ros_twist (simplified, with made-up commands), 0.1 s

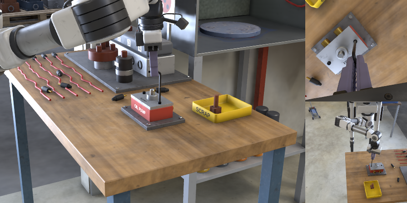R 695 -13 154, 6 -3 -100, -45 -89 0, 4. Base. Camera 111 -1075 528, 45 82 -36, 88 -48 1

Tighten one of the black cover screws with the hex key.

twist: {linear: {x: 0.006, y: 0.002, z: 0.000}, angular: {x: 0.00, y: 0.00, z: -0.23}}
gripper: {position: 0.000}
cmd_vel: {linear: {x: 0.000, y: 0.000}, angular: {z: 0.00}}
